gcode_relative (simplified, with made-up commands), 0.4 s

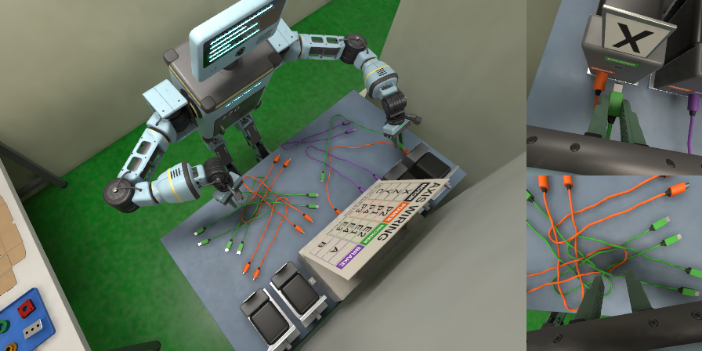R 394 -255 152, 25 7 -97, 26 -97 0, 31. L 633 440 94, 50 0 -86, 0 -100 1, 17. Base. Camera 807 -381 1198, -37 23 -90, 64 76 -7

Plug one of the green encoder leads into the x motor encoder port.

T2 G91 G1 X8.4 Y2.3 Z1.5 A0.2 B0.4 C0.0 S0.0
